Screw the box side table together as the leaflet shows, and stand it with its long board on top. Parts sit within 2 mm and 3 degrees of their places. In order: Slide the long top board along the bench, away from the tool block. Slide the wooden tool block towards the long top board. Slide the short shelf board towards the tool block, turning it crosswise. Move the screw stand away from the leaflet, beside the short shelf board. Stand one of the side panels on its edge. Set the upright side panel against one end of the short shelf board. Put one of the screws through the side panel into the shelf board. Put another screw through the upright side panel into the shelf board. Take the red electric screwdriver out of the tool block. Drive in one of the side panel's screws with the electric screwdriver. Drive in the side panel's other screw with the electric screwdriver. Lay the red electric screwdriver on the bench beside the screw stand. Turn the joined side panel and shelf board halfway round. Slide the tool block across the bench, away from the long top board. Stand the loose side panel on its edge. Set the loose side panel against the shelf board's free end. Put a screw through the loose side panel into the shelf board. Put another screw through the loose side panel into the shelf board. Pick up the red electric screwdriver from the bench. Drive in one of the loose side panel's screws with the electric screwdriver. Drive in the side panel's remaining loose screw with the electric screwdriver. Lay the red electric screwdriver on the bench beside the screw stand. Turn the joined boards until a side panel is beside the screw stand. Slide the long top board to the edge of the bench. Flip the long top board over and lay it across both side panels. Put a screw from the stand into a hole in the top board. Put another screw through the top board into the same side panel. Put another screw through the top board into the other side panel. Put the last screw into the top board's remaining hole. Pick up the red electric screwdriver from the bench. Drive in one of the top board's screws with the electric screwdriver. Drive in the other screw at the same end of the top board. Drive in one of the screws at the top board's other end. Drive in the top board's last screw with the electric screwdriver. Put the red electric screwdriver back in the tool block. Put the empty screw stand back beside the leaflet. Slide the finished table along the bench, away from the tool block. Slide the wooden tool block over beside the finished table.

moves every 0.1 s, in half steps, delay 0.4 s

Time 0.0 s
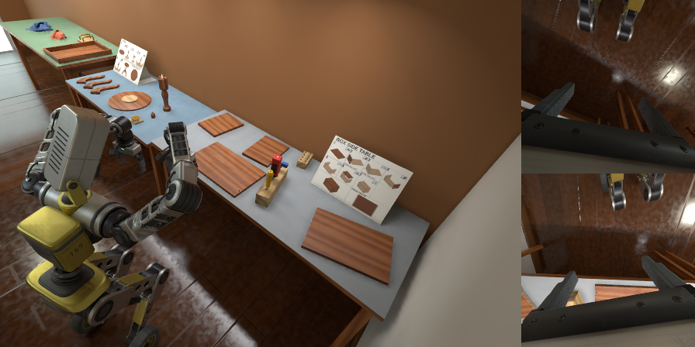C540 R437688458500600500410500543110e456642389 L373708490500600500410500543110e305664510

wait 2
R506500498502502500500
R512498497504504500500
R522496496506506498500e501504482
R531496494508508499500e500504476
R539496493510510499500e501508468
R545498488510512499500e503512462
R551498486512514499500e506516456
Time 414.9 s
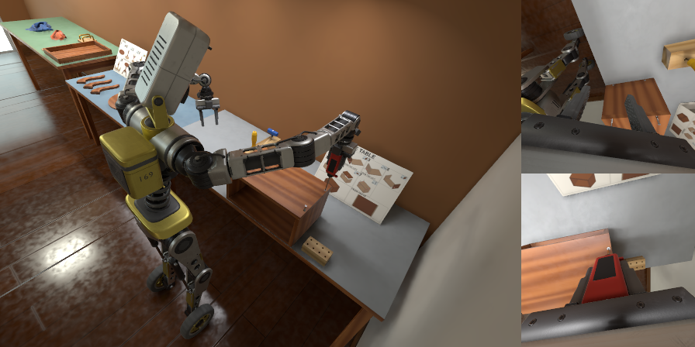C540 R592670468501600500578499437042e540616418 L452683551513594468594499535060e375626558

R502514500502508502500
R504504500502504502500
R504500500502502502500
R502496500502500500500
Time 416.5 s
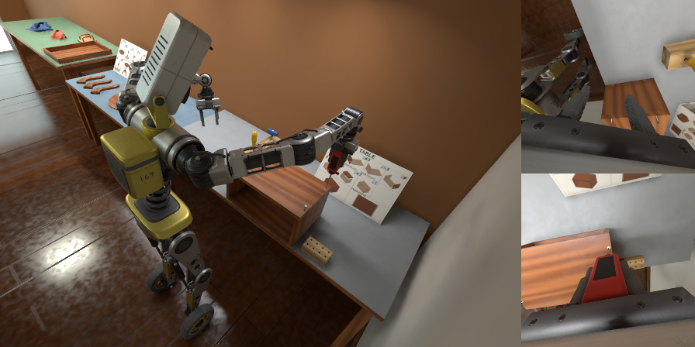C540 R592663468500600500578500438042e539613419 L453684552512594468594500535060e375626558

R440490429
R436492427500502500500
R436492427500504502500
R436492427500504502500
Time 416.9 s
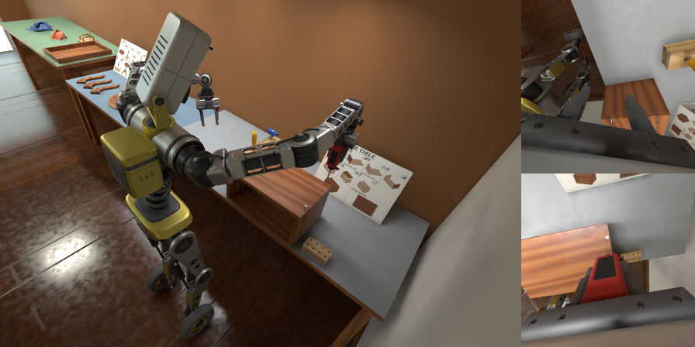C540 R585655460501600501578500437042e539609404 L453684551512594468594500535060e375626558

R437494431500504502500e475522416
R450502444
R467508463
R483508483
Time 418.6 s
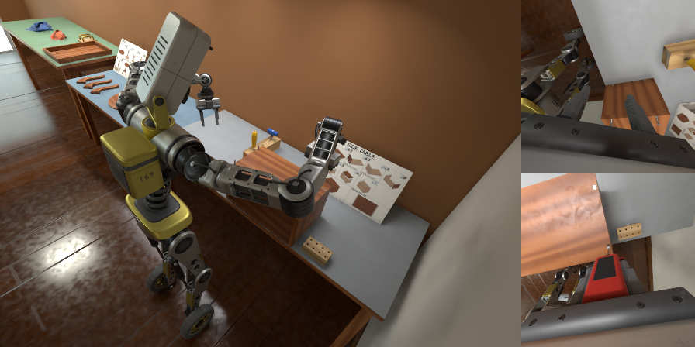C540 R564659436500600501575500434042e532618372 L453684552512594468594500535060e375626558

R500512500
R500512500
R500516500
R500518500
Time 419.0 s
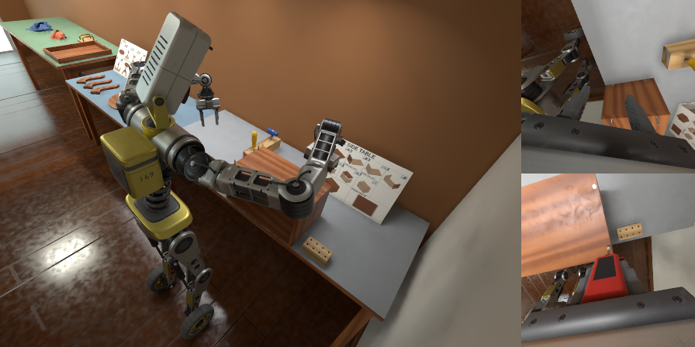C540 R564661436501600501575500434042e532618372 L453684552512594468594500535060e375626558

R500518500
R500518498
R500520498
R502520498
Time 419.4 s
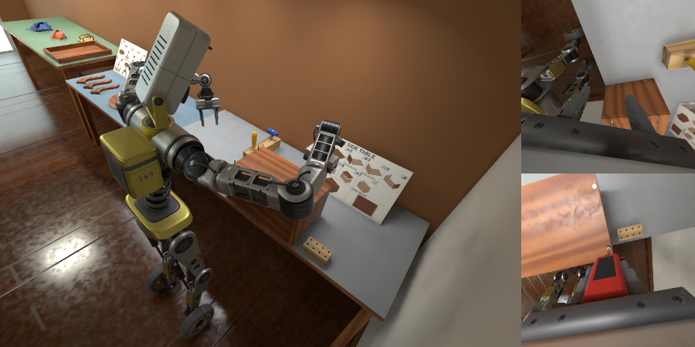C540 R564663436501600501575500434042e532619371 L452684552513594468594500535060e375626558

hold
R504520498
R502520498
R500520496
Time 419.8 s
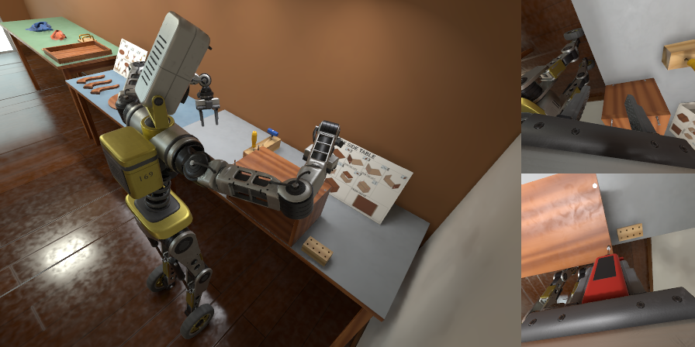C540 R564663436501600501576500434042e533619372 L452684552513594468594500535060e375626558

hold
R500520498
R500518502
R500518502
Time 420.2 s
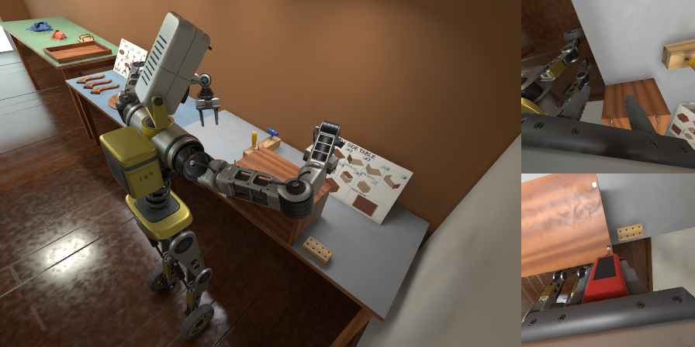C540 R564663436501600501576500435042e533619371 L452684552513594468594500535060e375626558

R502518502
R504518502
R506518500
R504518498502504502500
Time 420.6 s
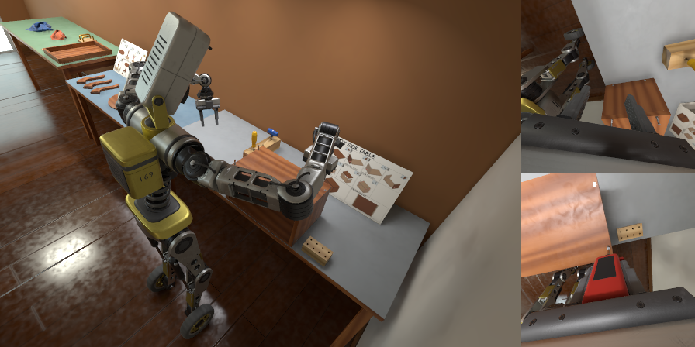C540 R564664436501600500576499435042e533619372 L452684551513594468594500535060e375626558

R502518496
R500518494
R498520496
R496520498
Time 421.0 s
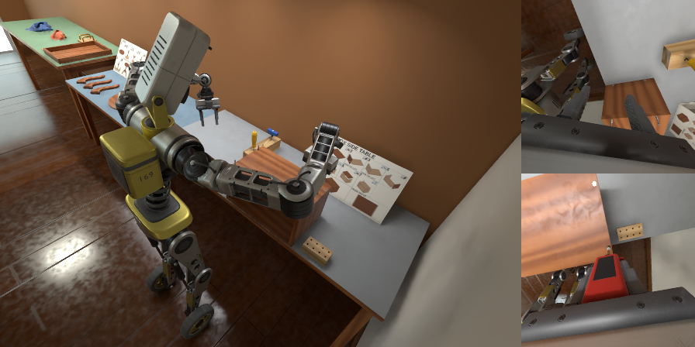C540 R564665436500600500576500435042e533619372 L452684552513594468594500535060e375626558

R498520500
R502520500
R504522500
R502522500
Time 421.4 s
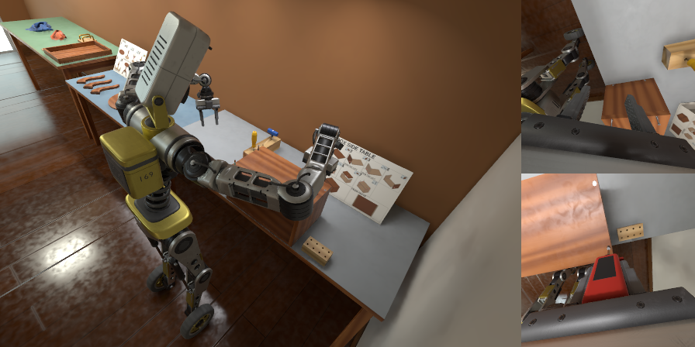C540 R564665436501600501576500435042e532620371 L452684552513594468594500535060e375626558

R502522500
hold
R502522498
hold
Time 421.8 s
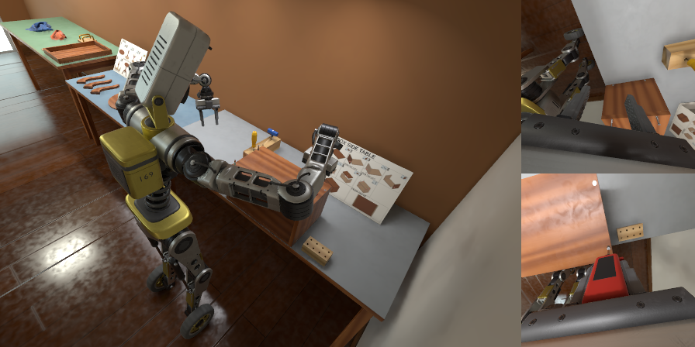C540 R564666436501600500576500435042e533620372 L452684552513594468594500535060e375626558

hold
R500520498
R500520498
R502520500
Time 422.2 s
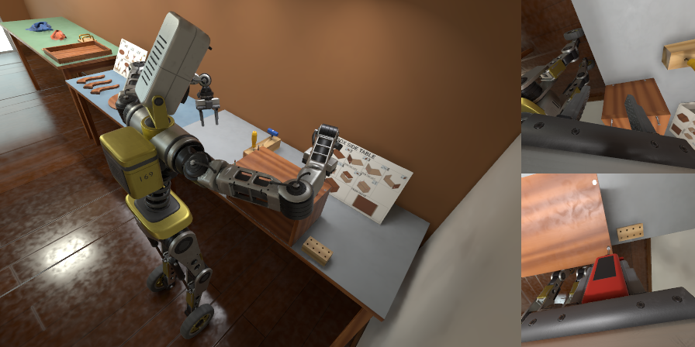C540 R564666436501600500577499436042e533620372 L452684552513594468594500535060e375626558

R502522500
hold
hold
R502522498
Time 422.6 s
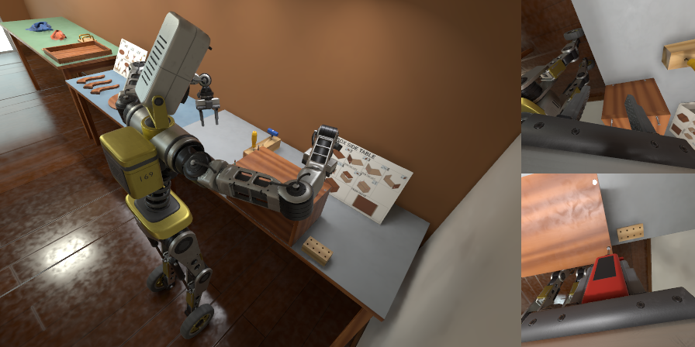C540 R564667436501600500577499436042e533620371 L452684552513594468594500535060e375626558

hold
hold
R502524498
hold
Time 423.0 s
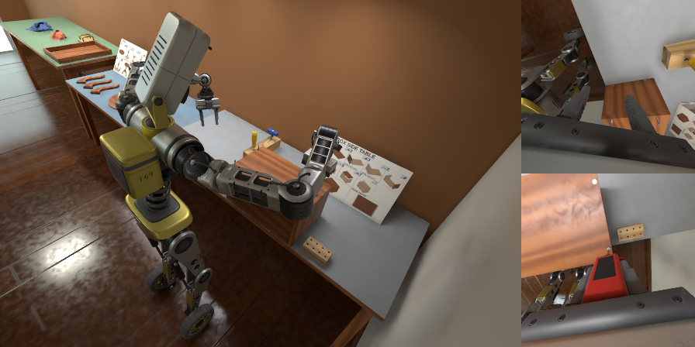C540 R564667436501600500576499435042e533620372 L452684552513594468594500535060e375626558

hold
hold
hold
hold
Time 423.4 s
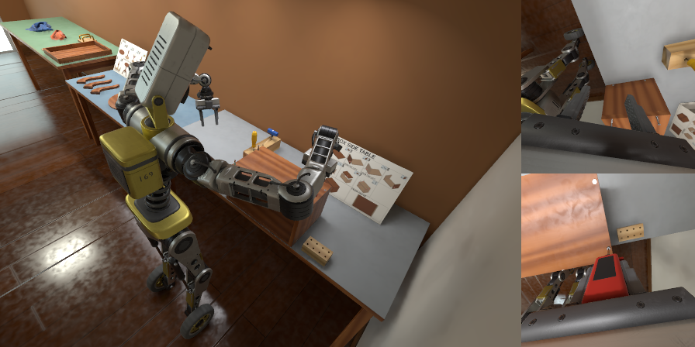C540 R564667436501600500577499436042e533620372 L452684552513594468594500535060e375626558

hold
hold
R500520498
R500522498
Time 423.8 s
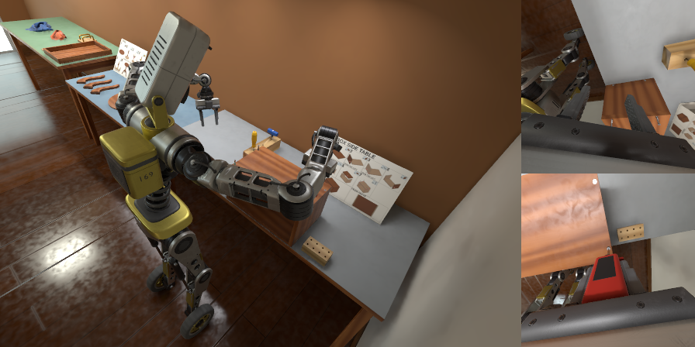C540 R564668436501600500577499436042e533620371 L452684552513594468594500535060e375626558

R500522498
R502524498
hold
R502524498
